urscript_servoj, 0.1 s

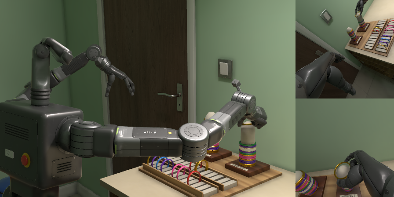R joints 89 53 -63 57 -97 50 -133, 721 -422 212, 38 58 -72, 84 -54 1, 42, tips 15 8 125, 15 86 125, 6 45 62, -10 43 56, -22 41 51. L joints 105 39 -66 84 92 -83 4, 565 154 295, 0 0 -100, -73 68 0, 96, tips 15 12 123, 21 -106 124, 4 -106 125, -13 -107 122, -28 -104 102. Torso joints 215. Base. Camera -743 -1186 691, 73 65 -22, 66 -75 -3
servoj([1.5554, 0.9171, -1.0949, 0.9917, -1.6939, 0.8747, -2.3211]) # right
rq_move(143) # right
set_thumb([0.015, 0.008, 0.125]) # right
set_index([0.015, 0.086, 0.125]) # right
set_middle([0.006, 0.045, 0.062]) # right
set_ring([-0.010, 0.043, 0.056]) # right
set_little([-0.022, 0.041, 0.051]) # right
servoj([1.8384, 0.6865, -1.1479, 1.4694, 1.5973, -1.4461, 0.0728]) # left
rq_move(0) # left
set_thumb([0.015, 0.012, 0.123]) # left
set_index([0.021, -0.106, 0.124]) # left
set_middle([0.004, -0.106, 0.125]) # left
set_ring([-0.013, -0.107, 0.122]) # left
set_little([-0.028, -0.104, 0.102]) # left
set_torso([0.215])
set_base([0.000, 0.000, 0.0000])

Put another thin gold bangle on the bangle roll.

servoj([1.4747, 0.9487, -1.0496, 1.0170, -1.6165, 0.7893, -2.3401]) # right
rq_move(183) # right
set_thumb([0.016, 0.020, 0.124]) # right
set_index([0.016, 0.074, 0.125]) # right
set_middle([0.006, 0.045, 0.063]) # right
set_little([-0.021, 0.041, 0.051]) # right
set_base([0.000, 0.000, 0.0002])
